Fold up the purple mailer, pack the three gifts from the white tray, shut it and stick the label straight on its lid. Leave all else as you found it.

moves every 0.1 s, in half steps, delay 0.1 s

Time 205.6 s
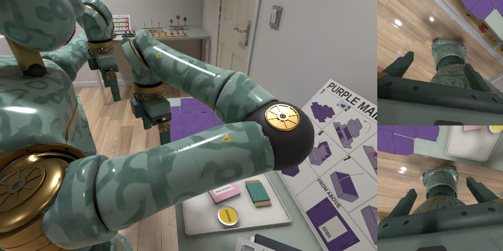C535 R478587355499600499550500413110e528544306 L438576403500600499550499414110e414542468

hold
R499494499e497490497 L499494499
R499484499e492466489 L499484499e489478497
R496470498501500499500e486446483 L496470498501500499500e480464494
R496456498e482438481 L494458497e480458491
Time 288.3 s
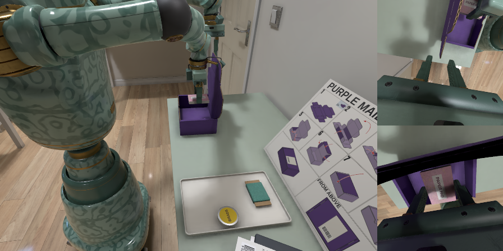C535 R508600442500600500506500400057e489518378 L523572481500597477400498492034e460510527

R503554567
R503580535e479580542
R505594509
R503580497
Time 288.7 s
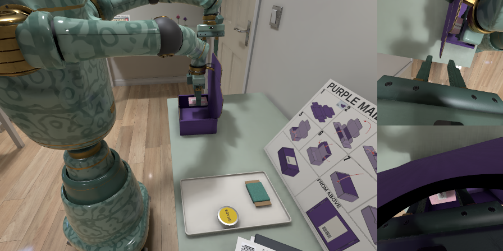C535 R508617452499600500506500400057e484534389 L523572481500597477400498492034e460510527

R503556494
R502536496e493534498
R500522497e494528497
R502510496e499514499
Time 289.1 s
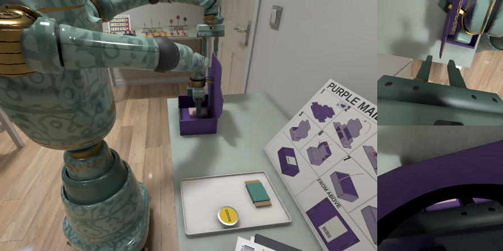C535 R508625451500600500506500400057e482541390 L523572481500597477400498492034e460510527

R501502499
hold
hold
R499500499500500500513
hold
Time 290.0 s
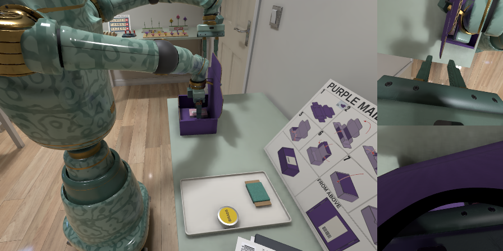C535 R509626451500600500506500400070e482543390 L523572481500597477400498492034e460510527

R499434501
R497422500
R500422494
R503428472
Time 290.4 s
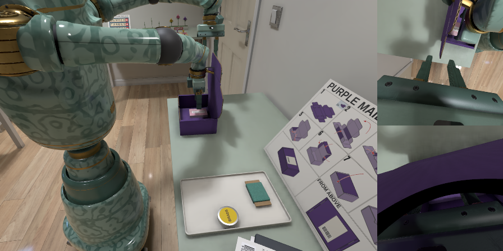C535 R509612451500600500506500400070e485535387 L523572481500597477400498492034e460510527

R505438445500498500500e528442437
R503460422500490500500
R498484408499480501500
R494496404499470501500
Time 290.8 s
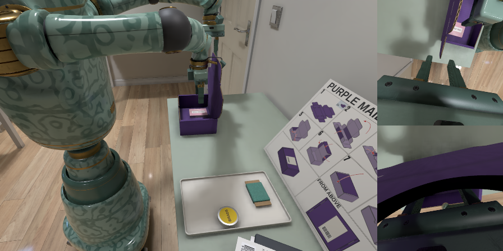C535 R509601435501600501514500401070e491523369 L523572481500597477400498492034e460510527

R494502404499464501494
R492502402499464501500
R492502402499464501500
R492502402499462501500
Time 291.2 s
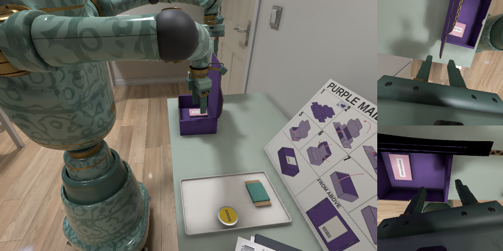C535 R508601417500600501537501407064e493522352 L523572481500597477400498492034e460510527

R492502402497462500500
R496502404497464500500
R503502402499464501500
R522504407499464501500
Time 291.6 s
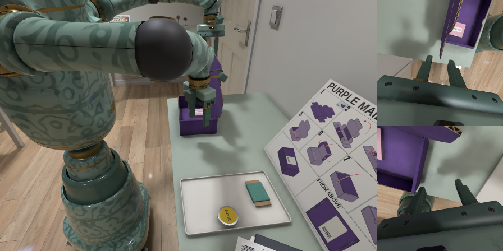C535 R507601393500600501564501423064e488523327 L523572481500597477400498492034e460510527

R541504416497464500500
R554502423497464500500
R561500428497464500500
R564502431497464500500
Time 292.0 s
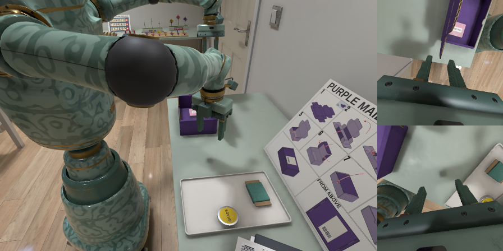C535 R517601378500600501581500441064e484525318 L523572481500597477400498492034e460510527

R564502431499462501500
R564500431500462500500
R565500429499464499500
R564504431499464499500
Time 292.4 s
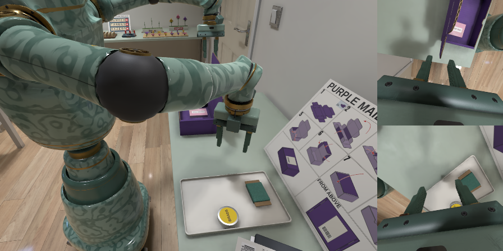C535 R533602361499600501595501469064e482529313 L523572481500597477400498492034e460510527

R559512432499464499500
R550530433499464499500
R538546439499464499500
R524546452499464499500
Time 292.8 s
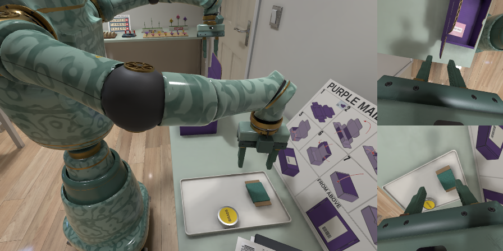C535 R543607348499600501600501493064e482534315 L523572481500597477400498492034e460510527

R513536471497466497500
R505518487499478499500
hold
hold
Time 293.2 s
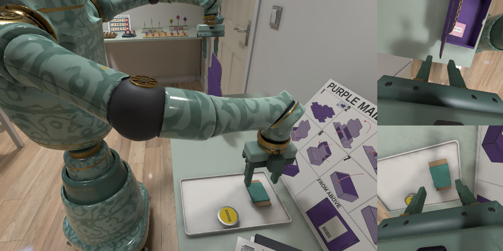C535 R546613342499600500599501513064e482539316 L523572481500597477400498492034e460510527

R500500500500500497500
hold
R499510501
R498530504
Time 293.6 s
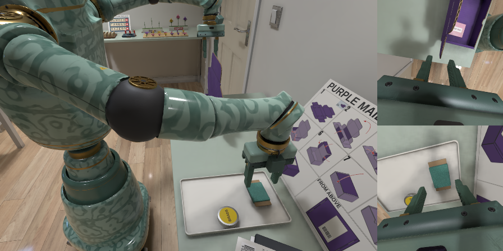C535 R546614342500600500599500513064e482539316 L523572481500597477400498492034e460510527

R500546506e507518519
R500550503
R500538500500498500500
R499522499
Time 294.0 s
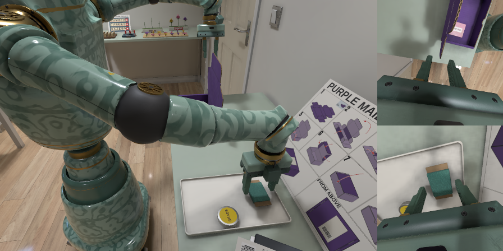C535 R546624343499600500599501514064e483544320 L523572481500597477400498492034e460510527

hold
R499500501
R499500501500500500480
R499500499
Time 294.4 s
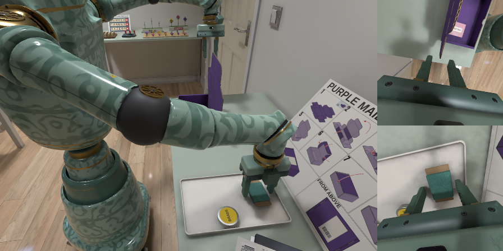C535 R546625343500600500599500514063e483545320 L523572481500597477400498492034e460510527

hold
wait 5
R499498501
hold
hold
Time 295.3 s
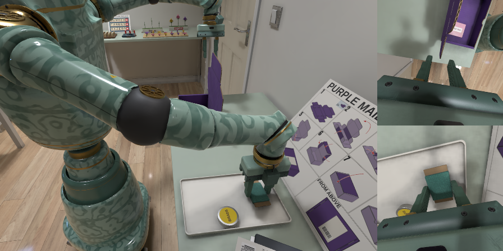C535 R546625343499600500599501514047e483545320 L523572481500597477400498492034e460510527

hold
R499474499
R497448500
R499426501
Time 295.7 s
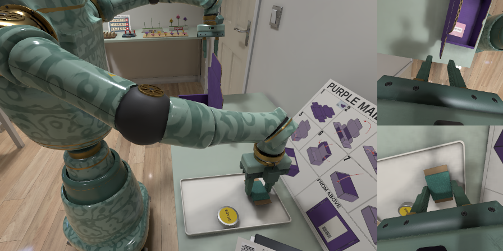C535 R546620343500600500599500514047e482542318 L523572481500597477400498492034e460510527

R496416504500504500500
R484420518500516500500
R468434533500530500500
R454462550500536500500e495464483
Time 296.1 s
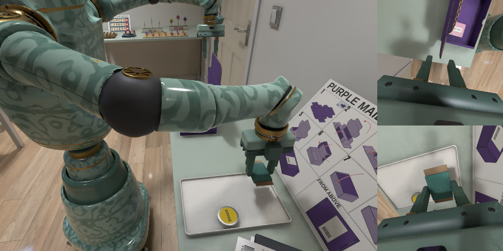C535 R543603347501600500600499502047e481533312 L523572481500597477400498492034e460510527

R444486562501538501500
R439496567501540501500
R438500568501538501500
R436500569501538501500
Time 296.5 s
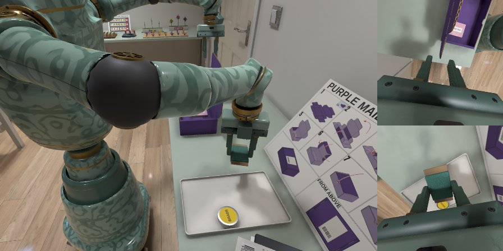C535 R532601359501600500597499477047e480529311 L523572481500597477400498492034e460511527

R436500569501538501500
R438500571501538501500
R438500571501538501500
R439500569501538501500
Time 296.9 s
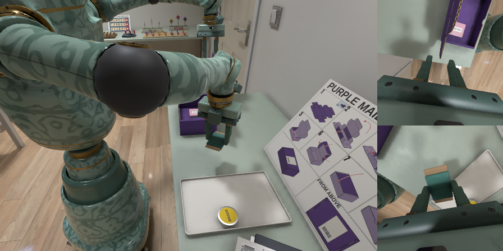C535 R516601376500600500585500447047e483526315 L523572481500597477400498492034e460511527

R445498572503538500500
R456498578503538500500
R470498584501538501500
R485498589501540501500
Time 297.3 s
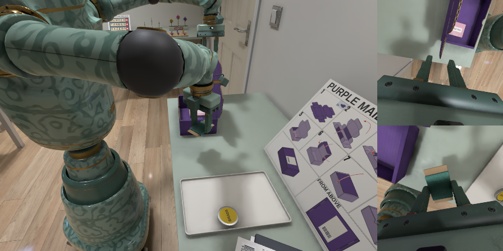C535 R507601393500600500566500425047e488524327 L523572481500597477400498492034e460511527

R498496590501540501500
R502496592501538499500
R502496592501536499500
R504496591503538500500
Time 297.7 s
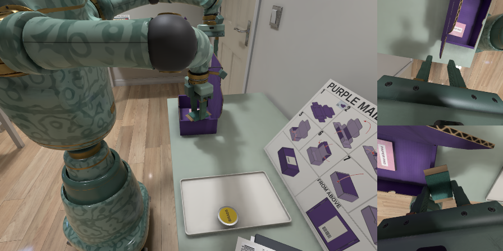C535 R507601413500600500541500409047e493522346 L523572481500597477400498492034e460511527

R504496591503538500500
R502496589501538499500
R504496591501536499500
R504496591501526499500
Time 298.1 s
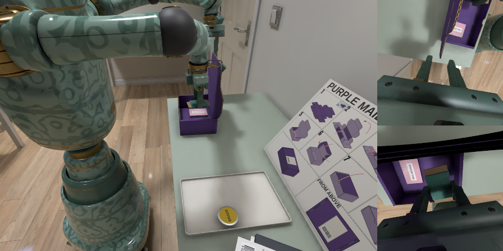C535 R508600430500600500516500401047e493522361 L523572481500597477400498492034e460511527

R502500589501514499500
R501522576
R502548559
R504570533
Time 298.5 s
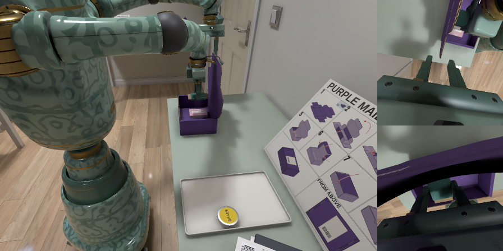C535 R508604449500600499506499400047e488526381 L523572481500597477400498492034e460511527

R504582510501500499500e482552525
R501570499
R500548497
R501532499
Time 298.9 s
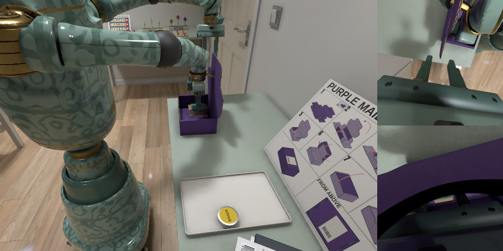C535 R508620451500600500506500400047e483539389 L523572481500597477400498492034e460511527

R501520499
R500510497
hold
hold
R500500500
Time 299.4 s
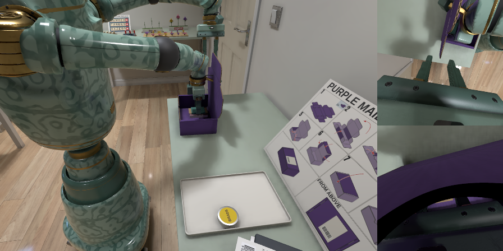C535 R509623451500600500506500400047e483541389 L523572481500597477400498492034e460511527

hold
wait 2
R499498499500500500513
hold
hold
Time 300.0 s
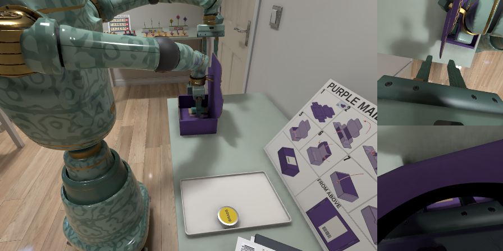C535 R508623451500600500506500400060e483541389 L523572481500597477400498492034e460511527

R500500500
R500490500
R499466499
R499444499
R499436499
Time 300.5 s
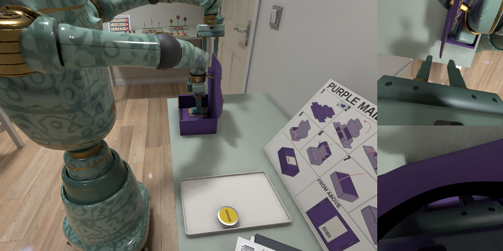C535 R509616451500600500506500400060e484536388 L523572481500597477400498492034e460511527

R499434487
R501434458
R500444425500496500500
R498468402500486500500e529458400
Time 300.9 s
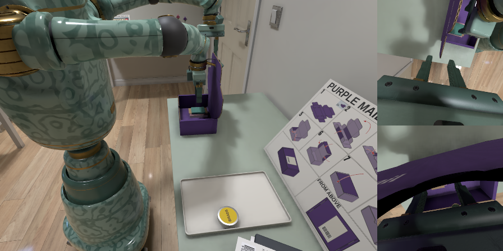C535 R509602443501600500507500400060e490525376 L523572481500597477400498492034e460511527

R495490394500476503500e521474394
R492500391499472501500
R491502389499470501516
R492502388499468501500
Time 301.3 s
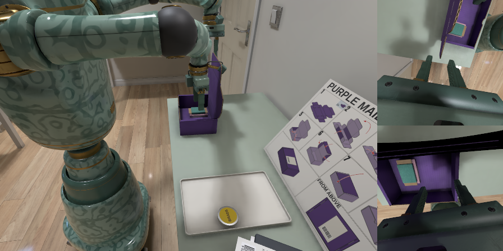C535 R507601419501600501527501404062e493521352 L523572481500597477400498492034e460510527

R492502388499468501500
R494502390497468500500
R497504390497468500500
R504504388497468503500
